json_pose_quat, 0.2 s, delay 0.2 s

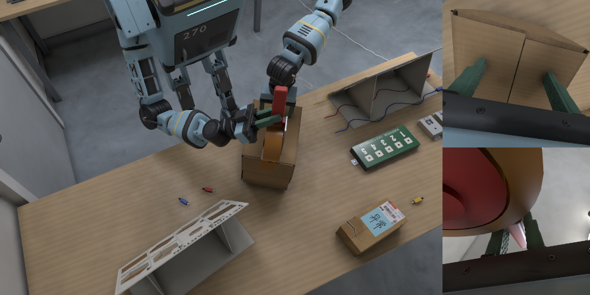R 609 -42 1161, 48 69 54, -76 64 -13, 22. L 486 56 960, 0 0 -100, 65 76 0, 86. Base. Camera 1064 -429 1958, -47 22 -85, 49 87 -5
{"right": {"position": [0.609, -0.042, 1.161], "rotation": [0.809, -0.254, 0.406, 0.342], "gripper": 0.022}, "left": {"position": [0.486, 0.056, 0.960], "rotation": [0.000, 0.348, 0.937, -0.002], "gripper": 0.086}, "base": [0.000, 0.000, 0.000]}

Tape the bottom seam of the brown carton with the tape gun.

{"right": {"position": [0.572, -0.009, 1.157], "rotation": [0.812, -0.282, 0.395, 0.324], "gripper": 0.000}, "left": {"position": [0.487, 0.058, 0.952], "rotation": [-0.007, 0.348, 0.937, -0.009], "gripper": 0.065}}
